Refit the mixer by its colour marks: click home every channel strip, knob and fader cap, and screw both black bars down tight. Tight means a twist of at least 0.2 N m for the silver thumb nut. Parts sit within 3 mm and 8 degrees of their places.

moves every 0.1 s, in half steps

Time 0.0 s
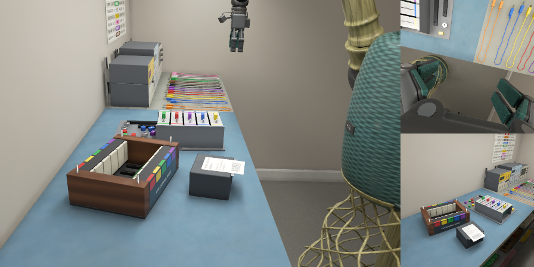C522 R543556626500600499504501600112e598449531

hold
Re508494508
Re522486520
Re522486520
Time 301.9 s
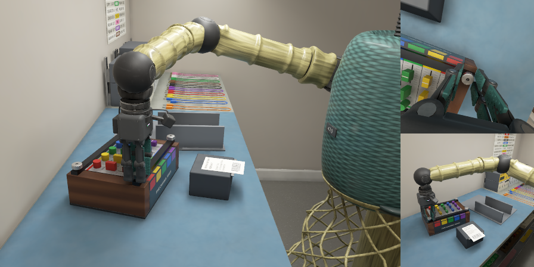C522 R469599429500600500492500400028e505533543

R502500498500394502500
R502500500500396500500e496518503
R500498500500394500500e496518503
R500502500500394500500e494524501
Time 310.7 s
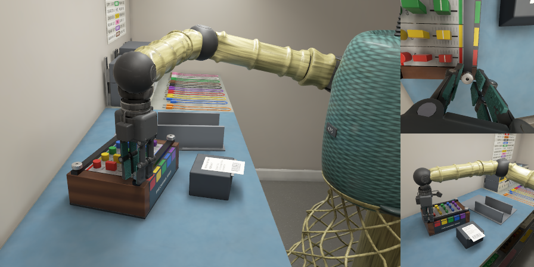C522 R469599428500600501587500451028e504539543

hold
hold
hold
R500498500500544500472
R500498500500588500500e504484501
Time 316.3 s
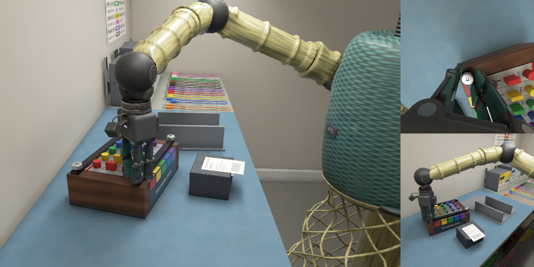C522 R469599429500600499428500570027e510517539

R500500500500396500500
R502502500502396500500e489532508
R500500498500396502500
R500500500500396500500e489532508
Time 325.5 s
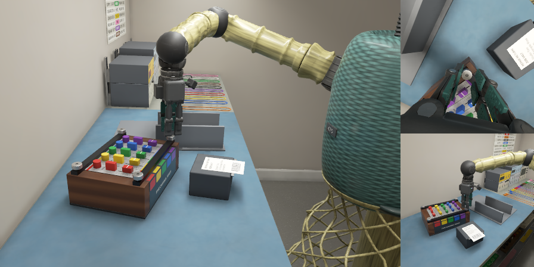C522 R484595488500600500535500406028e519527602

R500526500
R500524500
R502516500
Re498510502
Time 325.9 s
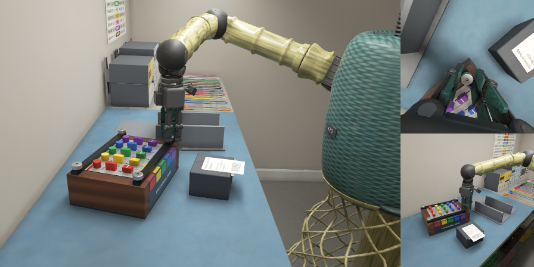C522 R484599488500600500535500406028e518528602

hold
hold
R500500498500542500472
R500500498500586500500e503480496
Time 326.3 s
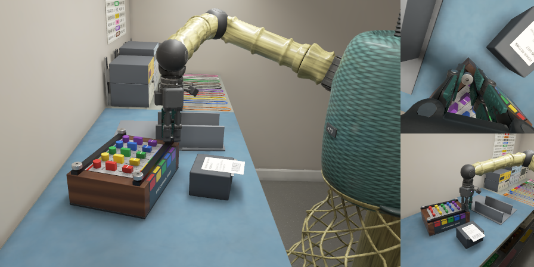C522 R484599488500600500515500401021e518528602

R500498500500602500500
R500498500500604500500e505478495
R500498500500606500500
R500498500500606498500e505478495
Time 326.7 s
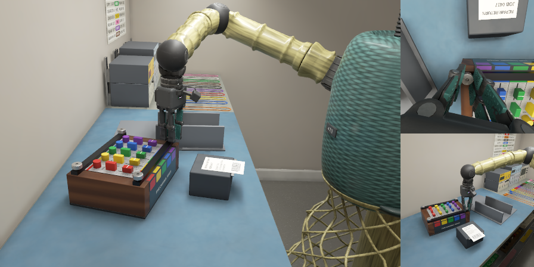C522 R484599488500600500441500419020e519523601

R500498500500604498500e505478495
R500498498500604500500e505478493
R500498500500606500500
R500496500500606500500e509468491
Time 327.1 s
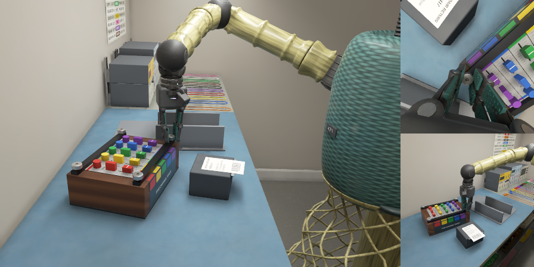C522 R484599488500600500404500473020e521518600

R500496500500608500500
R500496500500606500500e509470489
R500496500500606500500
R500496500500608500500e510468487
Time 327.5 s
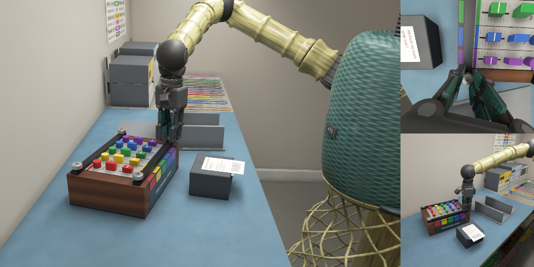C522 R484599488500600500417500556020e523512598

R500496500500610500500
R500496500500610498500e512464484
R500496500500612500500e512462482
R500496500500614500500
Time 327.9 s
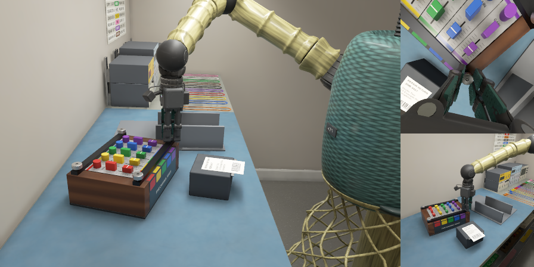C522 R484599488500600500473500596020e525504595

R500496500500614500500e515458478
R500496500500614500500
R500496500500614500500e519456473
R500496500500616500500
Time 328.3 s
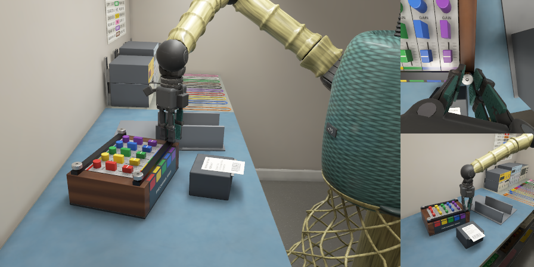C522 R484599488500600500559500581020e528495590

R500496500500598500500e519458473
R500496500500562498500
hold
hold
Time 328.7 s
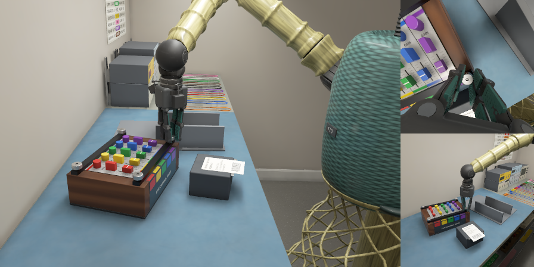C522 R484599488501600500583500555020e531490586

R500498500500502502535
hold
hold
hold
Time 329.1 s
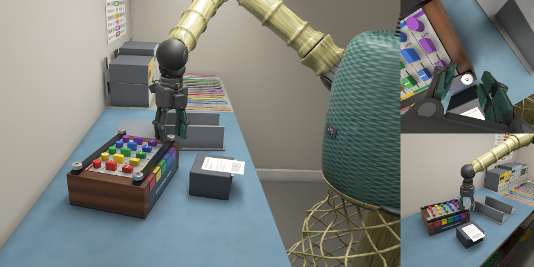C522 R484599488500600500584500555055e531490586

R500498500
R502476498
R502448500e515484510
R507420505e527476521
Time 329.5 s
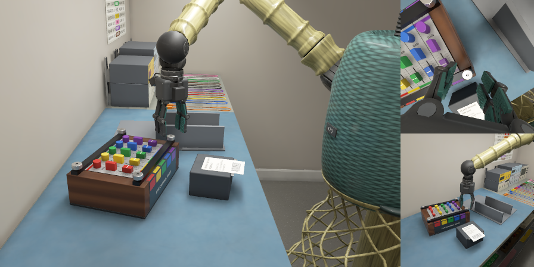C522 R484592488500600500584500555055e533488587

R512406515e538468527
R528410529e548466540
R544422547e554470557
R556440561e558478571
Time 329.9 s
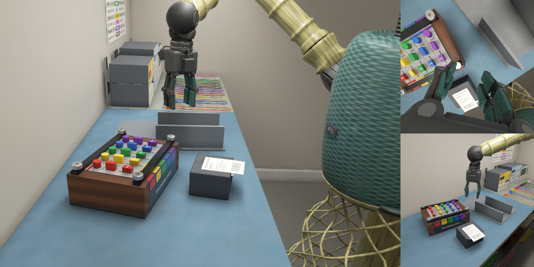C522 R491573496499600500584501555055e543481596

R561456569e560486577
R564466572e563492579
R564468570e562498577
R554474558e550502562
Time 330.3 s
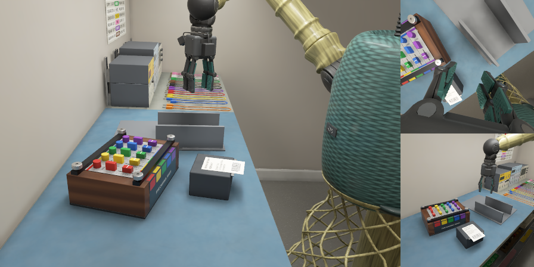C522 R505566511499600499584501555055e556479613

R540482543
R521492523
hold
R502500500
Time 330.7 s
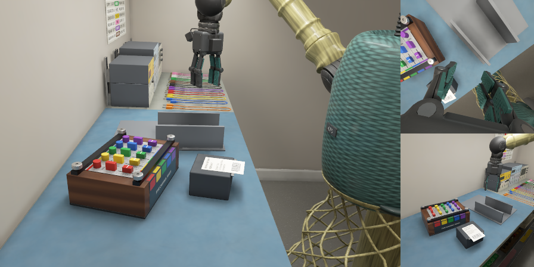C522 R509564515499600500584501555055e562479620

hold
hold
hold
hold
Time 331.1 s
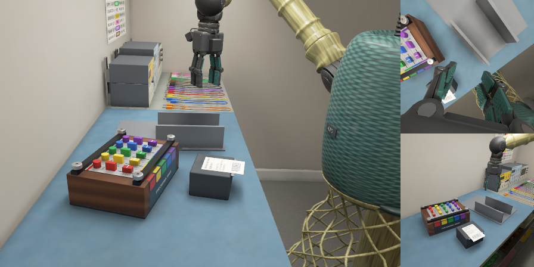C522 R509564515500600500584500555055e562479620

hold
hold
hold
hold
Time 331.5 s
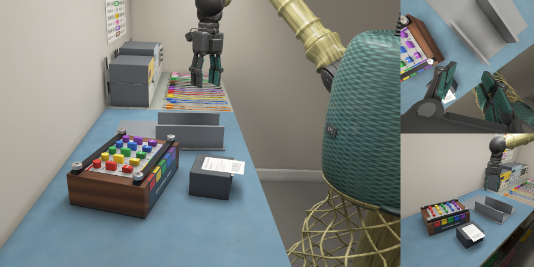C522 R509564515500600500584500555055e562479620

done
